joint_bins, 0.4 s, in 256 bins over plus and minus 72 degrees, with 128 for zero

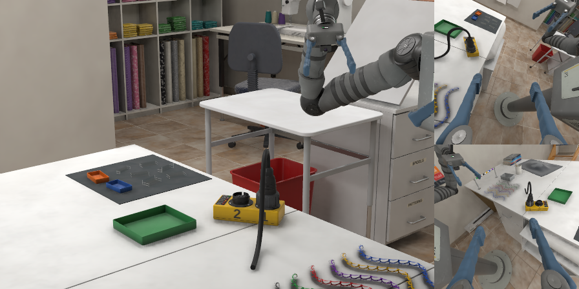R joints 38 48 16 139 -112 119 -32, 361 -205 306, 37 76 -54, 88 -46 -5, 107. L joints 41 57 5 127 -101 118 -40, 371 225 292, 15 -76 -63, -92 -34 19, 116. Camera 1391 1411 661, -38 -88 -29, -92 40 -1

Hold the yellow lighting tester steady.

146 121 91 119 99 120 145 199 127 117 112 126 106 111 135 228
